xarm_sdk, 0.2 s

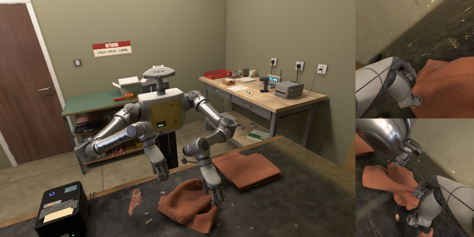R 599 -189 130, 0 0 -100, 98 18 0, 55, tips 13 15 134, 25 86 135, 6 86 135, -11 87 131. L 773 -18 64, 0 0 -100, -100 -7 0, 51, tips 13 -17 134, 25 -84 135, 6 -85 135, -11 -86 131. Base. Camera 1349 -339 768, -86 29 -42, 36 93 -8
right.set_servo_cartesian([599.1, -188.7, 129.5, 179.9, -0.2, 100.2])
right.set_gripper_position(448)
right.move_thumb(12.8, 15.3, 133.8)
right.move_index(24.7, 85.9, 135.3)
right.move_middle(6.3, 86.3, 135.1)
right.move_ring(-11.1, 87.1, 131.3)
left.set_servo_cartesian([772.9, -17.9, 64.1, 179.9, 0.1, -85.8])
left.set_gripper_position(421)
left.move_thumb(13.1, -17.2, 133.8)
left.move_index(24.6, -84.4, 135.2)
left.move_middle(6.2, -85.2, 135.1)
left.move_ring(-11.0, -85.5, 131.3)
base.move(0.0, 0.0, 0.0)

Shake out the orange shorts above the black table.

right.set_servo_cartesian([599.1, -188.9, 129.5, 179.9, -0.2, 100.2])
right.move_thumb(13.1, 16.0, 133.9)
right.move_index(24.7, 85.3, 135.5)
right.move_middle(6.3, 86.6, 135.1)
left.set_servo_cartesian([772.6, -17.9, 55.0, 180.2, -0.2, -85.3])
left.set_gripper_position(422)
left.move_thumb(12.9, -17.0, 133.8)
left.move_index(24.6, -83.8, 135.2)
left.move_middle(6.3, -85.7, 135.4)
left.move_ring(-11.0, -86.1, 131.2)
